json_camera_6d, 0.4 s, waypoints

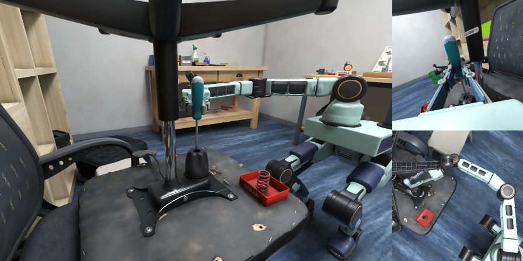R 2 -60 506, 3 33 -94, -100 -1 -3, 21. Base. Camera 886, 0 -94 -33
{"arm": {"position": [0.002, -0.060, 0.506], "rotation": [0.019, -0.942, -0.334, -0.999, -0.010, -0.030], "gripper": 0.021}, "base": [0.000, 0.000, 0.000]}

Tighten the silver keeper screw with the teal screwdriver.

{"arm": {"position": [0.004, -0.056, 0.508], "rotation": [0.020, -0.942, -0.334, -1.000, -0.013, -0.021], "gripper": 0.000}, "base": [0.000, 0.000, 0.000]}
